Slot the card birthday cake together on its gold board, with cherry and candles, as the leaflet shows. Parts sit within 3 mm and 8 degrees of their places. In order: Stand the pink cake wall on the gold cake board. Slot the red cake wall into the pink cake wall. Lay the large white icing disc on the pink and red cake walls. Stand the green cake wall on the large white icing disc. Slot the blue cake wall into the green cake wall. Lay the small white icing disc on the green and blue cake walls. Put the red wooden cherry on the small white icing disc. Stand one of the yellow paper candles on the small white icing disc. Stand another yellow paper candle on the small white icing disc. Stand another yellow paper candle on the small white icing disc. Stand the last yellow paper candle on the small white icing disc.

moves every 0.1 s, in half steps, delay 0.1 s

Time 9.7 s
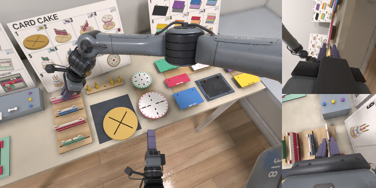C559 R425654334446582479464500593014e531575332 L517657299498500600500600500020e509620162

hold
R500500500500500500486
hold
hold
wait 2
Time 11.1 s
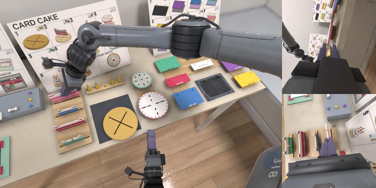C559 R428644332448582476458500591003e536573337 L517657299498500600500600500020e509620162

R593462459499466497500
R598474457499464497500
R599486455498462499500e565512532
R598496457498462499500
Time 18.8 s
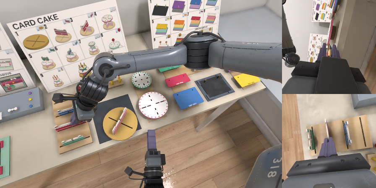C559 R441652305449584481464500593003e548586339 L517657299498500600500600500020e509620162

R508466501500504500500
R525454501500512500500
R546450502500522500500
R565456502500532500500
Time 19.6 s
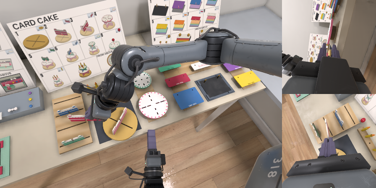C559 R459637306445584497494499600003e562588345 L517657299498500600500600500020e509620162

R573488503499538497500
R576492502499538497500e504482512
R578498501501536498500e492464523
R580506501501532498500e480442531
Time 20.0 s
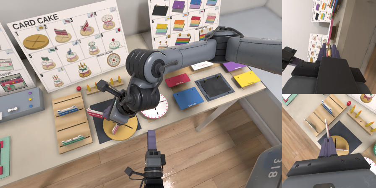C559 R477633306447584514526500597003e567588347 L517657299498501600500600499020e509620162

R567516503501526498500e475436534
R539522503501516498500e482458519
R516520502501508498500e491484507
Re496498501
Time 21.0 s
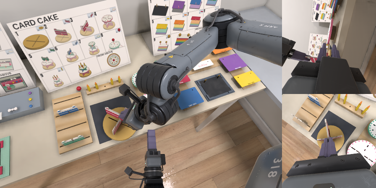C559 R489637306450584523542500591003e563577353 L517657299498500600500600500020e509620162

R501508498e497486508
R500510500e500490506
R500512500e502494505
R502510501
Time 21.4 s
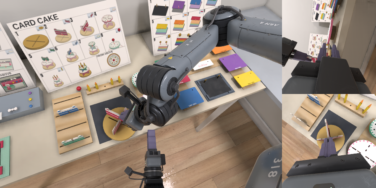C559 R489639306450584523542500591003e563575353 L517657299498500600500600500020e509620162

R500510500498500499500
R500512500
R499512502
R500512500501500498500
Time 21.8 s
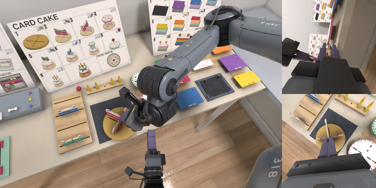C559 R489642306451584522542500591003e564575354 L517657299498500600500600500020e509620162

R501510498
R498510499499500497500
R499512502
R500512500
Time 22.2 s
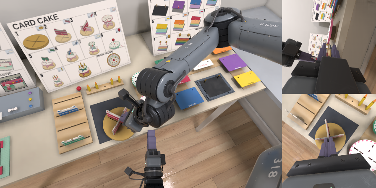C559 R489644306452585522542499591003e564576353 L517657299498500600500600500020e509620162

R500510500
R500510500498500499500
R500510500
R500510500
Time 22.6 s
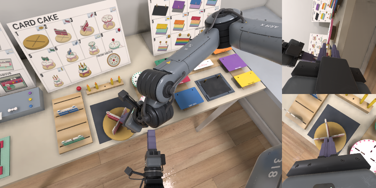C559 R489647306453585522542500591003e565577353 L517657299498500600500600500020e509620162

R500508500
R501506498
R503506499e506512494
R500506500e510512497
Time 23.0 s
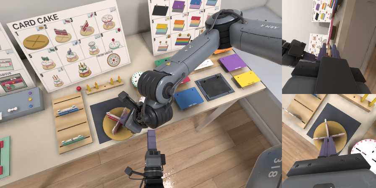C559 R489648306453585522542500591003e566577353 L517657299498500600500600500020e509620162

R497504501e503506497
R497502501e503502499
R500506500501498503500
R500508500502500505500
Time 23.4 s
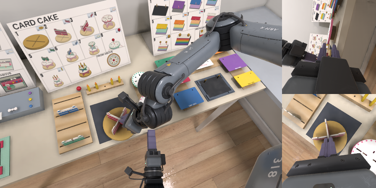C559 R489649307453585522541500591003e567579353 L517657299498500600500600500020e509620162

R503510499
R501508498501500503500
hold
hold
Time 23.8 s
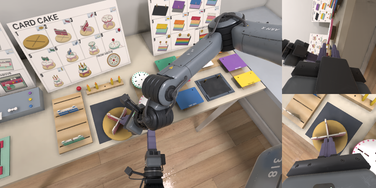C559 R489651306451584523541500591003e569579353 L517657299498500600500600500020e509620162

R500500500500500500514
R500500500500500500513
hold
hold
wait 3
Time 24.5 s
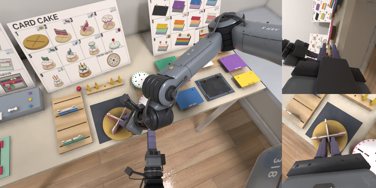C559 R489651306451584523541500591016e569579353 L517657299498500600500600500020e509620162

R500490500
R500478500
R500464500
R496456499500498500514
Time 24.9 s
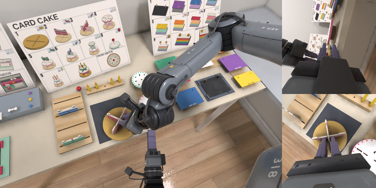C559 R489649306450584523541500591016e569579353 L517657299498500600500600500020e509620162

R472462490500488500500
R445474482500478500500
R433486478500470500500
R437494475500466500500
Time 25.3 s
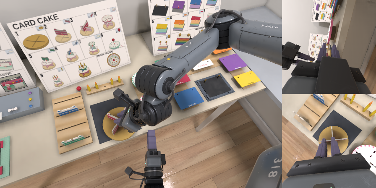C559 R483641304448584518533500594024e564577353 L517657299498500600500600500020e509620162

R442500477499466502500
R444502478499466502500
R446502479499466502500
R446502479499466502500
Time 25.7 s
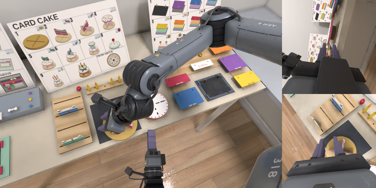C559 R470641299445584504508500600030e559575352 L517657299498500600500600500020e509620162

R448504479499466502500
R446506479499466502500
R442508477499466502500
R442510477500470500500
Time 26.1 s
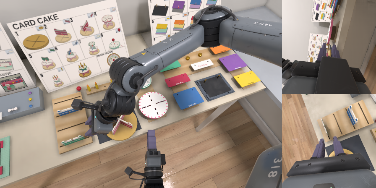C559 R459641295445583492485500599030e553573350 L517657299498500600500600500020e509620162

R454512481500478500500
R468514489499486502500
R485510495
R496504499500498500500
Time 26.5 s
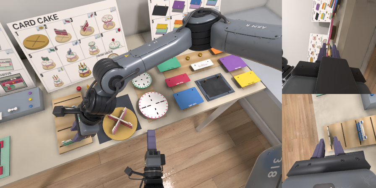C559 R448644290448583481465500594030e545572345 L517657299498500600500600500020e509620162

hold
hold
L498500523
R502502501500500500484 L498500546
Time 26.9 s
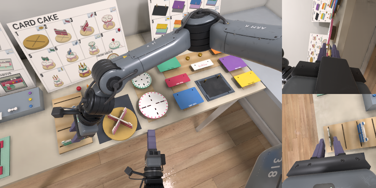C559 R447645290448583480463500593030e544573345 L517657299498500600500600500020e509620162

R501518504 L499498557
R499534502 L501500551
R501538498 L499500544500500500500
R501534498 L498500540
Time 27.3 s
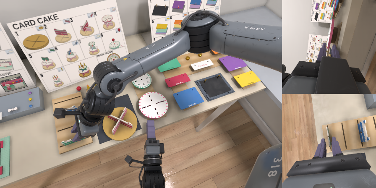C559 R447649290448583480463500593015e545574344 L517657310498500600500600500020e509622171

R499526502 L499500533
R500518500 L499500525
R500512500 L500500513500500500500
hold
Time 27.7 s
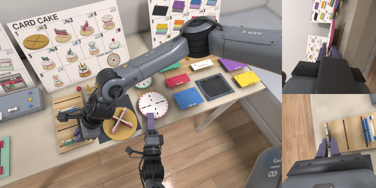C559 R447655290448583480463500593014e545577343 L516657317498500600500600500020e510623178

hold
R500500500500500500486 L498500499500500500480
hold
hold
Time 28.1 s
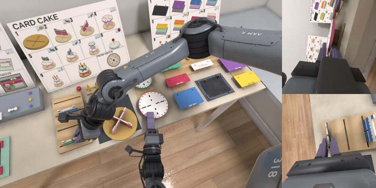C559 R447655290448583480463500593014e545577343 L516657318498500600500600500020e510623179

hold
hold
hold
R500498500 L500498500
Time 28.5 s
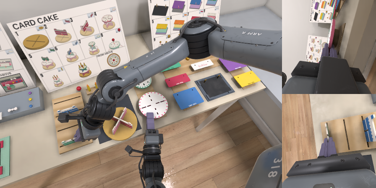C559 R447655290448583480463500593003e545577343 L516657318498500600500600500008e510623179

R500486500 L500480500
R504474501 L500460500
R517464511500492500500 L500448500
R534458518500482500500 L502446501
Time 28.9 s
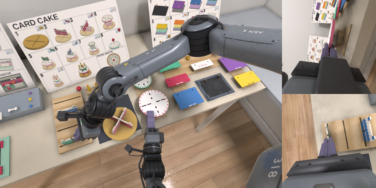C559 R448651291448583479463500593003e545576344 L516651317498500600500600500007e509623177

R547454528500474500500 L502458501
R558458529498468499500 L500472500
R558462529498464499500 L500486500
R554464528501464498500
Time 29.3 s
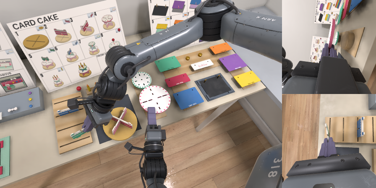C559 R459642296453583469444500583003e554569352 L516643317498500600500600500007e509623175

R554468528501464498500
R554470528498464499500
R556470528498464499500
R559470530500466500500
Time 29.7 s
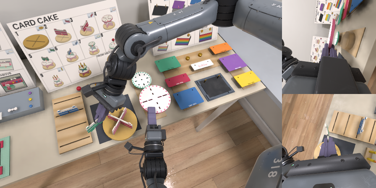C559 R471634303464583457424500565003e562561359 L516643317498500600500600500007e509623175

R563470533500468500500
R562472535501470498500
R549482528499476497500
R533492520498486499500
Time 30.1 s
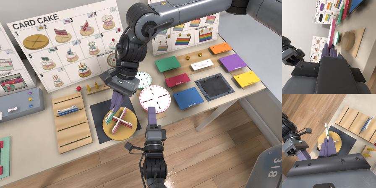C559 R484628310474583450411500546003e571554363 L516642318498500600500600500007e509623175

R517500511500494500500
hold
hold
hold
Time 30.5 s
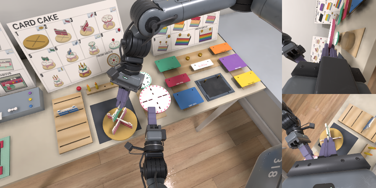C559 R487628312477583449409500541003e574553363 L516643317498500600500600500007e509623175

hold
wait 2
L484496490500492500500
L468494482500482500500
L460494475500474500500
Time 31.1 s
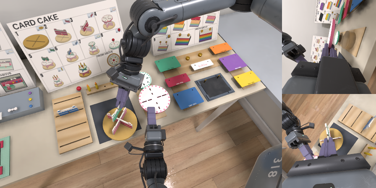C559 R487628312477583449409500542003e574553363 L515642317496500600500600500007e510623174

L457492472502468501500
L458492470500464500500
L458494470500462500500
L460496471500462500500
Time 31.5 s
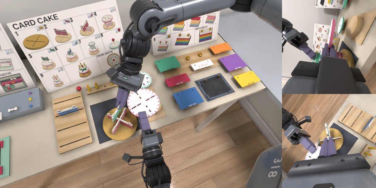C559 R487628312477583449409500542003e574553363 L506641311473500596500600500007e518621170

L460498469500462500500
L460500469500462500500
L461506467500464500500
L462514469502466501500
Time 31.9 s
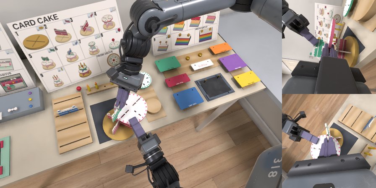C559 R487628312477583449409500542003e574553363 L497640304447500585500600500007e531619171

L467522473502472501500
L480520484500480500500
L492518493500488500500
L499510497
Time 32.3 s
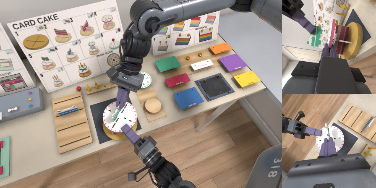C559 R487628312477583449409500542003e574553363 L490644298430500572500600500007e539617176

hold
hold
hold
hold
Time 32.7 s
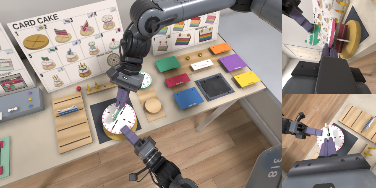C559 R487628312477583449409500542003e574553363 L490646298429500570500600500007e540617178

L500502500
L500504500
L501506503
L501508503
L500510500
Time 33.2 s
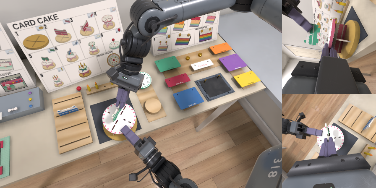C559 R487628312477583449409500542003e574553363 L490646298429499570500600500007e540617178

L498512499
L499514497
L500500500
hold
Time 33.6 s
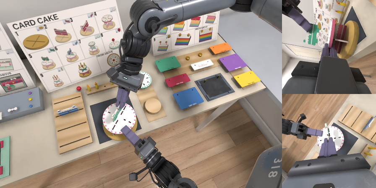C559 R487628312477583449409500542003e574553363 L490647298429497570499600503007e539617179

hold
hold
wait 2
L501496498
L501492498
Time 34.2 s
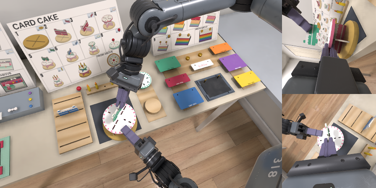C559 R487628312477583449409500542003e574553363 L490647298429499570500600501007e539617178

L500494500
hold
hold
hold
hold
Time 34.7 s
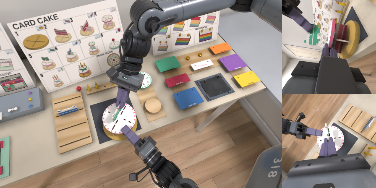C559 R487628312477583449409500542003e574553363 L490646298429500570500600500007e540617178

L498502499498498499500
L498504499
L500508500
L500510500
L500512500
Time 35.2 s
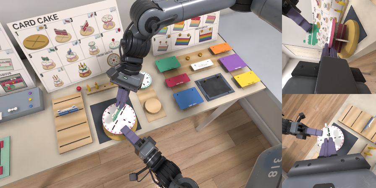C559 R487628312477583449409500542003e574553363 L490647298428500570500600499007e540617178

L500510500
L500506500
hold
hold
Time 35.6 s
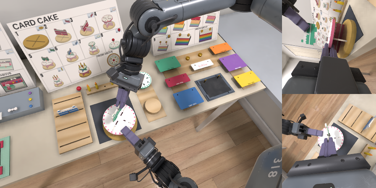C559 R487628312477583449409500542003e574553363 L490649298428500570500600500007e540617179

L500502500498500499514
L500502500498500499513
hold
hold
hold
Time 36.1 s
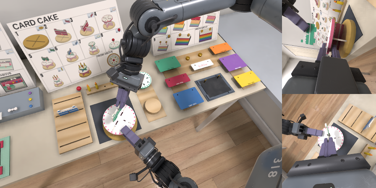C559 R487628312477583449409500542003e574553363 L490649298428501570500600499020e540617179

hold
L507500492
L520500480
R500508500 L536500464
R500522500 L548496456
